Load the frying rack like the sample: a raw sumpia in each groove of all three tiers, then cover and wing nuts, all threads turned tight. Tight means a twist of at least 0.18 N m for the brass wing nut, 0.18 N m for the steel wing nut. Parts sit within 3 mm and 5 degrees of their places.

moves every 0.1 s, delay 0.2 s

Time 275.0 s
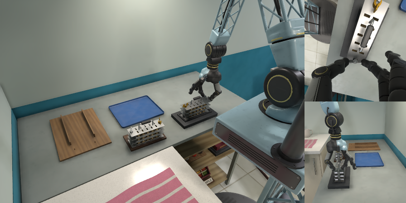C534 R580661508500600500428500569033t500470676i530595676m500527678r470594676e593484471

Rt500501500m500499500
Rt500499500m500501500
hold
Rt500499500m500501500
Rt500499500i500502499m500501500r500502499
Rt500496500i500504498m500504500r500504498
Rm500503500
Ri500507496r500507497
Rt500499500i500515491m500501500r500513493
R502499504i500519488r500516491
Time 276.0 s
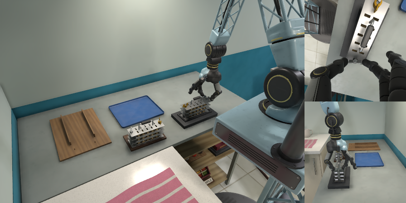C534 R580662508500600500428500569042t500466676i530598675m500532678r470597674e593484471

R505498511i500518488r500515490
R504498515500501499500i500512491r500512491
R498499516i500507494r500510493
R493500507i500504496
R493500494i500503498r500505496
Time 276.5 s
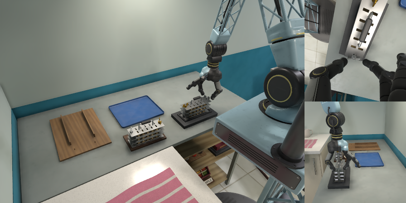C534 R581661513500600500428500570043t500465676i530621660m500532678r470618662e593485472

R491500486
R485500485
R479500491r500503497
R477500500
R481500510
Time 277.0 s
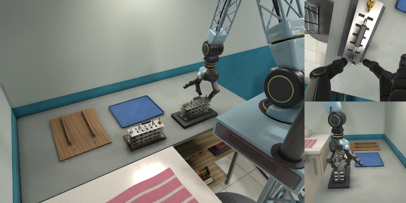C534 R575661509501600500428500570044t500465676i530625657m500532678r470622660e588484469

R487500519t500502499
R496500522t500503499
R506500522
R516500517
R522500508t500502500
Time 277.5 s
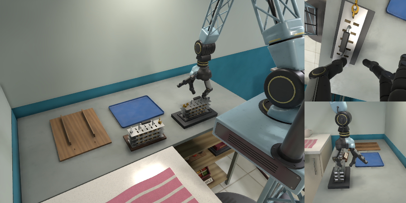C534 R569661516501600500429501570044t500464676i530625657m500532678r470622659e586487472

R523500498
R520500488
R512500481t500498501
R503500477t500497501
R493500479t500496501
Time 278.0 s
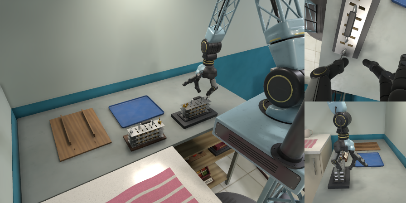C534 R579661517500600500429500570040t500469675i530625657m500532678r470622659e592485473

R484501484
R478500493t500497500
R477500503
R482500512
R489501520
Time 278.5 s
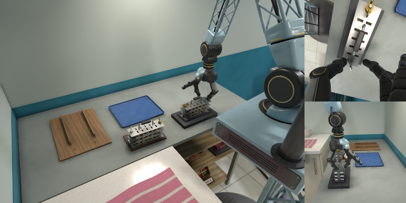C534 R572661509501600500428500570046t500463676i530625657m500532678r470622659e586485469

R498500523t500503499
R508500522t500504499
R518500516t500504500
R523500506t500503500
R523500496
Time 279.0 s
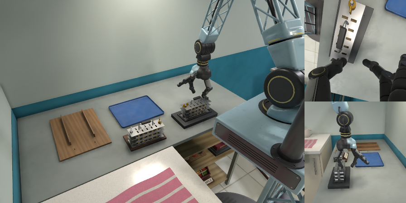C534 R570661519501600500429501570044t500465675i530625657m500532678r470622659e587487474

R519500486
R511500480t500498501
R501500477t500497501
R490500480t500496501
R482500486
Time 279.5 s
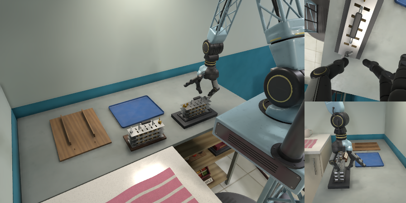C534 R579661514500600500428500570041t500468676i530625657m500532678r470622659e592485472

R478500495
R478500505t500499500
R483500514
R490500521t500502499
R500501523t500503499
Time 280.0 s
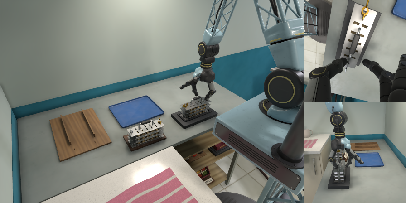C534 R570661510501600500428501570046t500462677i530625657m500532678r470622659e585486470

R511500521t500504499
R519500514
R523500504t500502500
R522500493
R518500484
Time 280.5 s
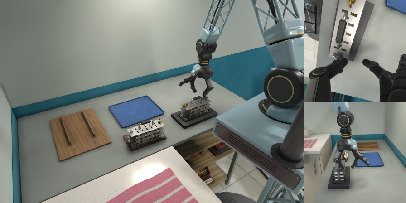C534 R573661520501600500429501570042t500467675i530625657m500532678r470622659e589487474

R509500480t500498500
R499500478t500497500
R489500481
R481500487t500497501
R477500497t500498501
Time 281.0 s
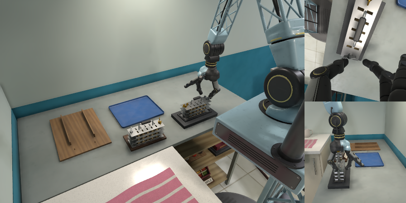C534 R578661511500600500428500570042t500467675i530625657m500532678r470622659e590484471

R478500507
R484500516
R493500522
R503501522t500503499
R512500519
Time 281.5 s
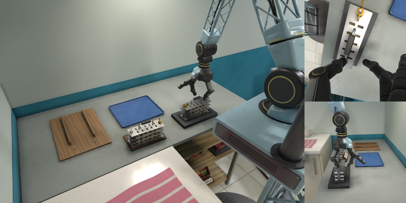C534 R569661513501600500428501570046t500462677i530625657m500532678r470622659e585487471

R520500512t500503499e511501506
R524500502e513498503
R521500491e512496500
R516500483e509494496
R508500480e503495493
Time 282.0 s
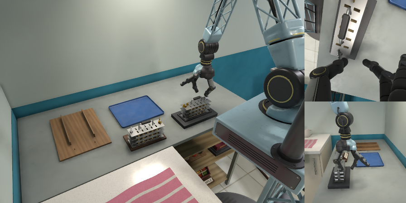C534 R576661519501600500429501570041t500467675i530625657m500532678r470622659e591487474

R500500481t500497501e498496492
R496500486500497500500e496497494
R497500492500492500500t500497501
R500500495499487500500t500497501
R502500496499483500500
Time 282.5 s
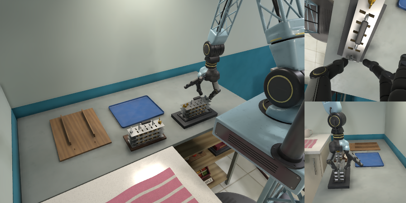C534 R579662511500600500426500567043t500466676i530625657m500532678r470622659e591484471

R503500496500482500500t500499500
R504499496500484500500t500501500
R503499498500489500500
R502500499500495500500
hold
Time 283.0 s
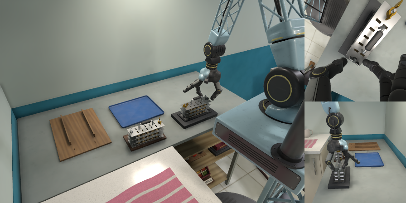C534 R580661508501600500410501543044t500464676i530625657m500532678r470622659e594484472

hold
hold
Rt500504500m500496500r500502498
Rt500508500m500493500
R499500499t500511500m500490500
Rt500505500m500497500r500503497
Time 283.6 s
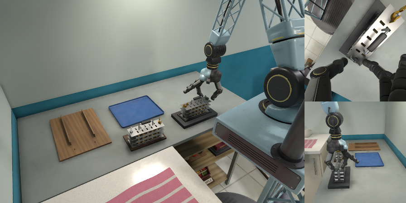C534 R580662508501600500409501541037t500468676i530625657m500529678r470622660e595484472

R500500500t500506498i500499501m500492498r500502498
Rt500502500i500500499m500499500r500504497
Rt500504500m500496500
Rt500504499i500499500m500495499r500503497
Rt500512496i500499501m500483494r500497503
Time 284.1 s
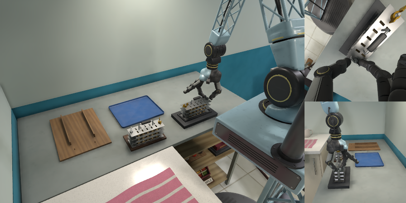C534 R580662508501600500409501541022t500476676i530622660m500522678r470623659e594484472

Rt500501500i500505496m500499500r500501499
Rt500501500i500505496m500499500r500499500
Rt500503499i500500499m500495498r500496503
R500500500500508500500t500502499i500493506m500496498r500492506
R500500500500523500500t500501500i500492506m500498500r500492506
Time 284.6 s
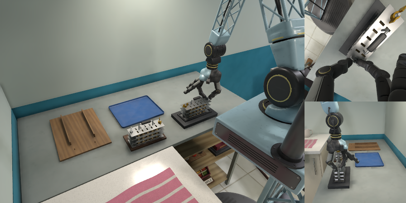C534 R580662508501600500409501541012t500481675i530622660m500516676r470621659e595484472

R500499500500534500500i500492506r500492506
R500499500500537500500i500497502r500493505
R500500500501534500500i500502498r500494504
R500500500501529500500r500494504
R500500500500525500500i500506496r500497502
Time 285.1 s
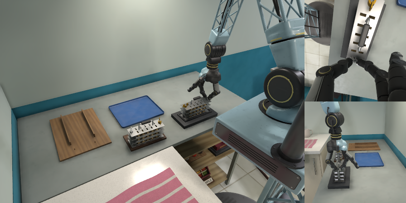C534 R580661508500600500444500583012t500480675i530609670m500516677r470610668e590484470

R500500500500523500500i500507495m500499500r500500501
R500500500500523500500t500501500i500508494r500503498
R500500500500523500500i500506495m500501500r500505497
R500500500500523499500t500500501i500506495r500506496
R500500500501523499500i500507495r500507495
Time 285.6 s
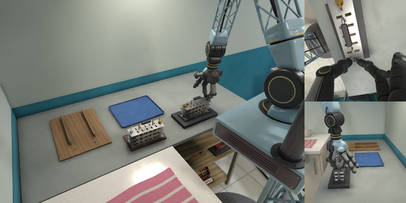C534 R580661508500600500485500599013t500480675i530613667m500517677r470610668e585484468

R499500500501523500500i500507494r500505496
R499500500500524500500i500506495r500505496
R499500500500524500500r500504497
R499500500500523500500i500501499m500499500r500503497
R499500500501518500500t500500499r500502498
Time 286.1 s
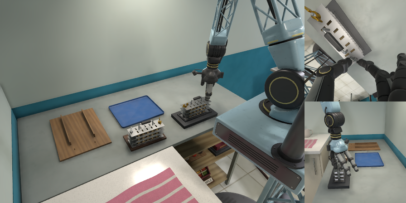C534 R580661508500600500528500596016t500479676i530621661m500519678r470619662e580485466

R499501501501509500500i500501499m500499500
R499501501500503500500r500502499
hold
Rt500503499i500499501m500496499r500498501
R499500500t500504499i500494504m500494498r500497502
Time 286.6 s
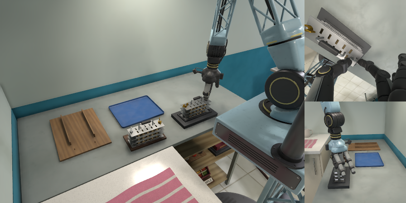C534 R580661508500600500544500590017t500478676i530621660m500519678r470622659e579485465

Rt500505499i500492506r500495504
Ri500492506m500494498r500492506
Rt500504499i500493505
R500500500i500492505r500493505
Rr500494504
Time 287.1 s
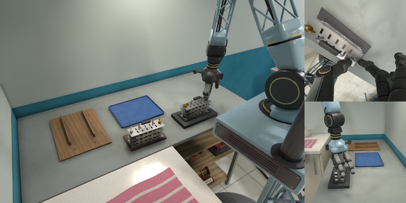C534 R580661508500600500544500590016t500479676i530612667m500519678r470613666e579485465

hold
hold
R499500500500490500500t500502499m500497499r500499500
R499500501500480500500t500501500i500501500m500499500r500501499
R499500501500482500500t500499500m500501500r500502499
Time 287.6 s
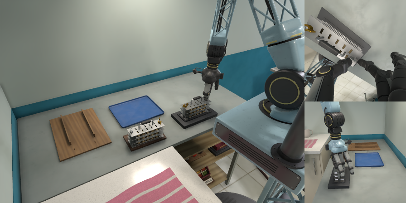C534 R580661508500600500538500592016t500479676i530606670m500518678r470607670e579485466

R500499500500488500500t500498500
R500495500t500498500m500503500
R500489499t500497500i500500499r500501499
R500479499t500495500i500508494m500506500r500508494
R501470497500502500500t500492500i500513491m500509500r500511492
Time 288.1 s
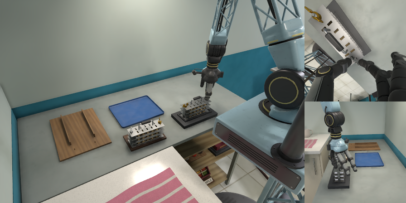C534 R580659508500600500519500598019t500477676i530607670m500520678r470609669e582483464

R503461493500504500500t500490500i500512491m500511501r500511491
R504457489500507500500t500488500i500509493m500512501r500508494
R505459486499509499500t500488500i500506495m500512500r500505496
R506465484499510499500t500488500m500512500
R506472485500510499500t500488500m500511500r500501499
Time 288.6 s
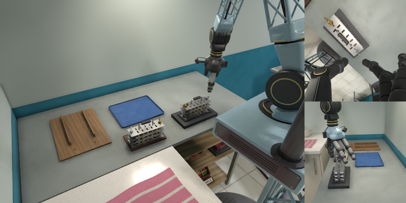C534 R582639504500600500528500596048t500464676i530623658m500535678r470624658e588472444

R505478487500509500500t500492500m500507500
R504485489499507500500
R503490492499506499500
R502497495
R501501498500501500500
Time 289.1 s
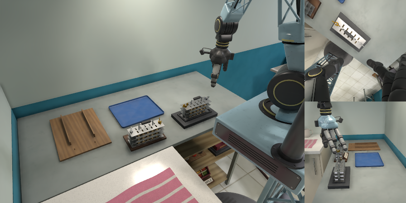C534 R584628497500600500544500590069t500453676i530625657m500545678r470623659e596466430

R500503500
hold
hold
hold
hold
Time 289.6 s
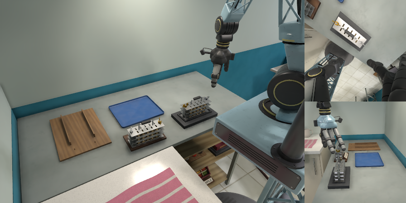C534 R584629496500600500544500590069t500453676i530625657m500545678r470623659e596466430

hold
hold
hold
hold
hold
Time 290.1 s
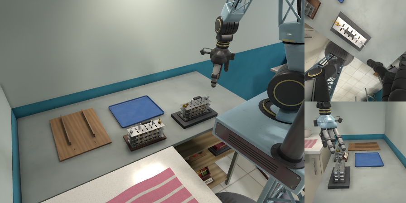C534 R584629496500600500544500590069t500453676i530625657m500545678r470623659e596466430

hold
hold
hold
hold
hold
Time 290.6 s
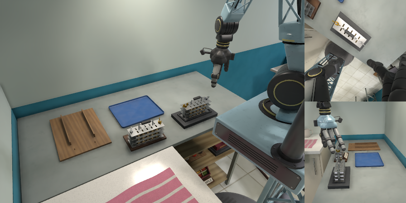C534 R584629496500600500544500590069t500453676i530625657m500545678r470623659e596466430

done
